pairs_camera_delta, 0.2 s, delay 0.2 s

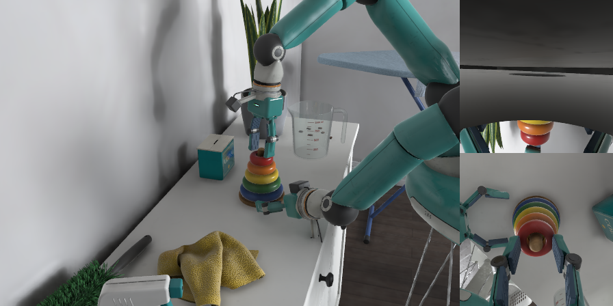R 76 -13 1142, -5 93 37, -61 -33 72, 44. L 112 112 1141, -44 2 90, -87 24 -44, 96. Camera 1438, -3 -90 -43

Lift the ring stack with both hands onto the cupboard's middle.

R: position x=+9 y=-21 z=+50 rotation rx=-3.6 ry=-12.4 rz=-4.4 grip=+32 | L: position x=+0 y=+0 z=+0
